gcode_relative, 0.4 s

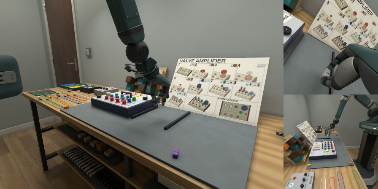R 487 -338 87, 6 1 -100, 72 -69 3, 12, tips 15 26 124, 15 61 125, 6 45 63. Base. Camera -104 -406 266, 94 23 -23, 24 -97 -1

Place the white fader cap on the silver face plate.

G91 G1 X90.3 Y41.6 Z11.0 A0.1 B-0.4 C8.6 S0.0
